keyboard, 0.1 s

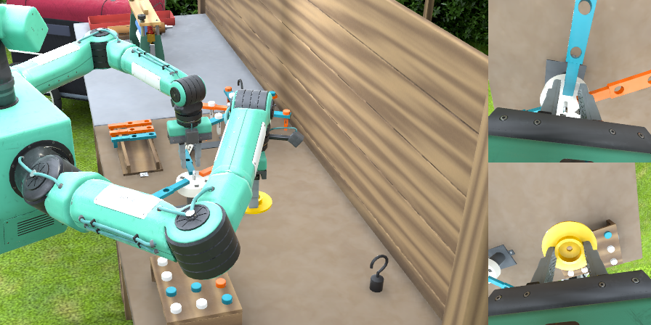R 22 779 1244, 1 100 1, 10 1 -99, 42. L -138 899 1604, 0 100 0, 97 0 26, 28. Base. Camera 1038, 0 49 87, 100 -1 0

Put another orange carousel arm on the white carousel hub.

R> x10 L> a8 r1 w11 e3 z6
